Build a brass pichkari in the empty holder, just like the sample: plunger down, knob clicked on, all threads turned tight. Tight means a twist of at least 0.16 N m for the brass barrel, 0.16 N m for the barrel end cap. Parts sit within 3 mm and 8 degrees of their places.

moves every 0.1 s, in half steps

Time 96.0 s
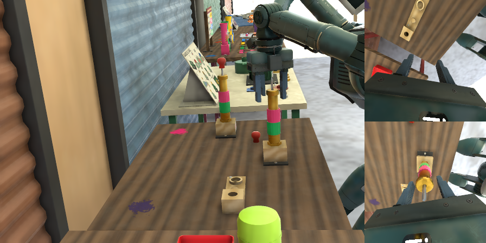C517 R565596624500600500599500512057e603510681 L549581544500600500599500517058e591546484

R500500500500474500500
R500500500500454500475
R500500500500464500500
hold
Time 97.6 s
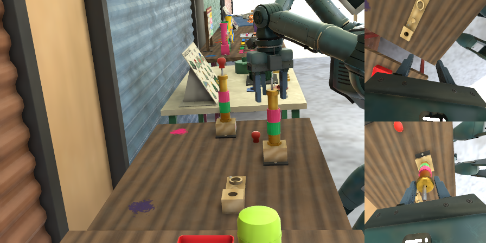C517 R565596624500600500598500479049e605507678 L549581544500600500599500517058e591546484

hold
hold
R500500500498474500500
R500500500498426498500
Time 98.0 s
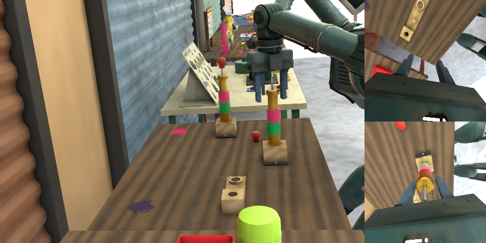C517 R565596624500600500600500493052e605508678 L549581544500600500599500517058e591546484

R500500500500394498500
R500500498500384500500
R500500498498384500500
R500500500498382498500
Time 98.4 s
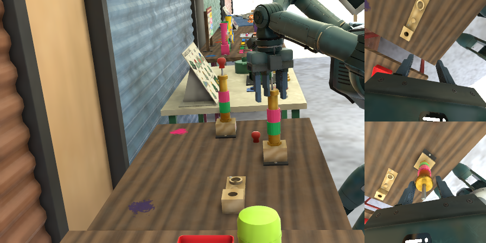C517 R565596624500600500571500571052e598516686 L549581544500600500599500517058e591546484

R500500500500382498500e477534523
R500500498500382500500
R500500498498384500500
R500500500498384498500
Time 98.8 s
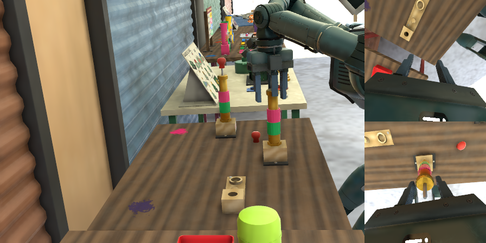C517 R565596624500600500491500600052e593524691 L549581544500600500599500517058e591546484

R500500500500384498500e481532515
R498500500500384500500
R500500500500382500500
R500500500500382498500e487530511
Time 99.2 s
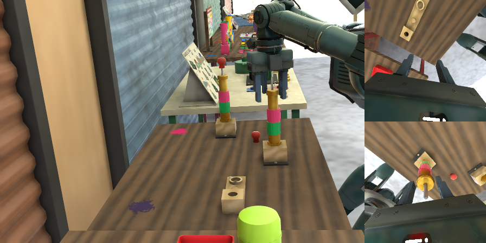C517 R565596624500600500418500557052e589531694 L549581544500600500599500517058e591546484

R500500500500384498500
R500500500498384500500
R500500500498410500479
R500500500500454500500
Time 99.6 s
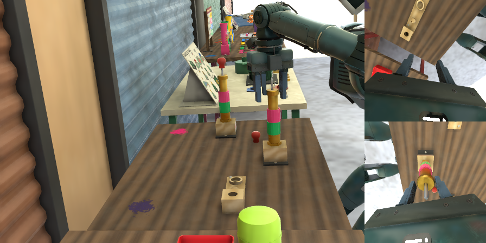C517 R565596624500600500401500489044e587538696 L549581544500600500599500517058e591546484

hold
hold
hold
hold
R500502500500526500500e504488498
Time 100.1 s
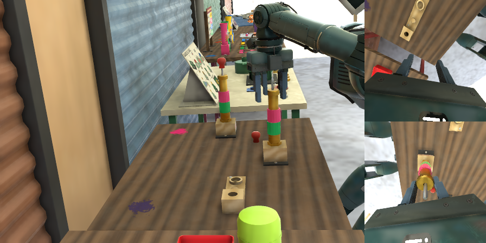C517 R565596624500600500401500489042e586538696 L549581544500600500599500517058e591546484

R500502500500572500500
R500502500500608500500
R500502502500622500500e515466489
R502500500500622500500
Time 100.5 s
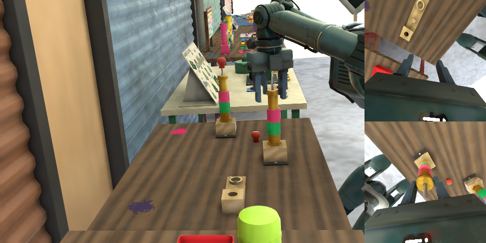C517 R565596624500600500419500559041e589532695 L549581544500600500599500517058e591546484

R502500500500622500500
R500500500500624500500
R500500502502624500500e521462483
R498500500502622500500
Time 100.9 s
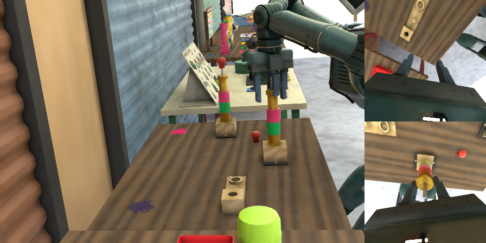C517 R565596624501600500492500600042e592526692 L549581544500600500599500517058e591546484

R498500500502622502500
R498500502502624502500
R500500502504622502500e526456470
R500502504504624500500
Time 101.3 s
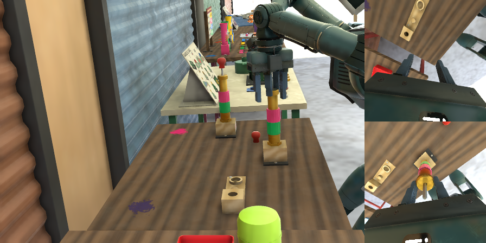C517 R565596624500600499571501570042e597518688 L549581544500600500599500517058e591546484

R500502504504622500500
R502502504504624500500
R502502504502622500500
R502500502502598500500
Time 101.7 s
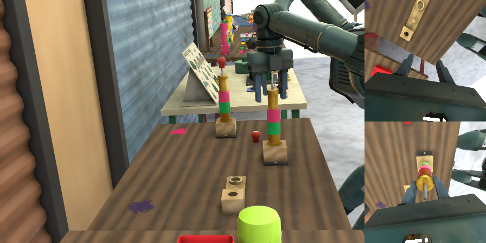C517 R565596624499600499600501493043e603510681 L549581544500600500599500517058e591546484

R502500502502552498500
hold
hold
R502500500500502500515
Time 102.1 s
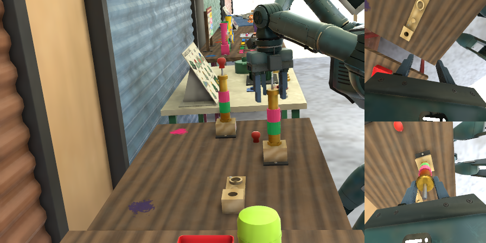C517 R565596624500600500598500480042e604508678 L549581544500600500599500517058e591546484

hold
R500500500
hold
hold
hold
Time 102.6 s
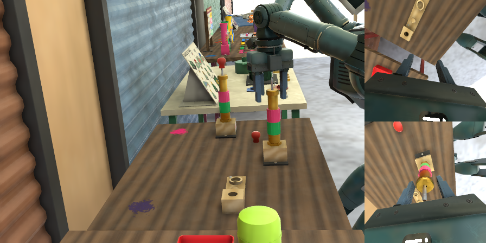C517 R565597624500600500598500479057e604508678 L549581544500600500599500517058e591546484

R498476504500498500500
R497454514500492500500
R491454551500476500500
R483472589500460500500
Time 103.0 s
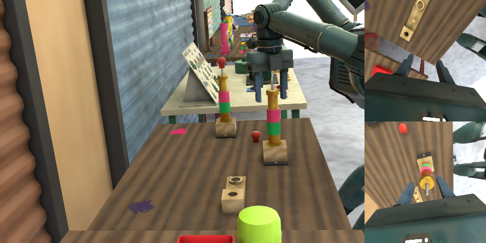C517 R564589629499600500599500487057e608508684 L549581544500600500599500517058e591546484

R481500609500448498500
R481526609500442498500e504558600
R483562591500442500500e491568587
R488590571500444500503e482572569
